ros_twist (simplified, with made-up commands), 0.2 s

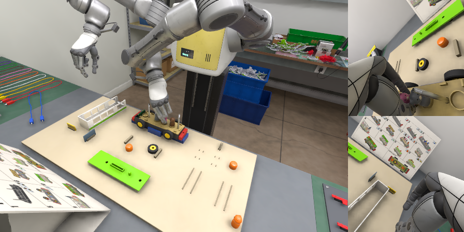R 470 -325 185, 0 0 -100, 100 0 0, 14, tips 15 30 134, 16 72 135, 7 47 80, -11 43 71. L 452 19 77, -12 33 -94, -83 -55 -8, 7, tips 16 -34 134, 17 -66 136, 7 -48 71, -11 -46 63. Base. Camera 943 293 505, -73 -35 -59, -47 88 6

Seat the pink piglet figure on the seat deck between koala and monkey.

right_twist: {linear: {x: 0.000, y: 0.000, z: 0.000}, angular: {x: 0.00, y: 0.00, z: 0.00}}
right_gripper: {position: 0.014}
right_thumb: {thumb_x: 0.000, thumb_y: 0.000, thumb_z: 0.000}
right_index: {index_x: 0.000, index_y: 0.000, index_z: 0.000}
right_middle: {middle_x: 0.000, middle_y: 0.000, middle_z: 0.000}
right_ring: {ring_x: 0.000, ring_y: 0.000, ring_z: 0.000}
left_twist: {linear: {x: 0.000, y: 0.000, z: 0.000}, angular: {x: 0.00, y: 0.00, z: 0.00}}
left_gripper: {position: 0.000}
left_thumb: {thumb_x: 0.000, thumb_y: 0.007, thumb_z: 0.001}
left_index: {index_x: 0.001, index_y: -0.009, index_z: 0.002}
left_middle: {middle_x: 0.000, middle_y: 0.000, middle_z: 0.000}
left_ring: {ring_x: 0.000, ring_y: 0.005, ring_z: 0.007}
cmd_vel: {linear: {x: 0.000, y: 0.000}, angular: {z: 0.00}}
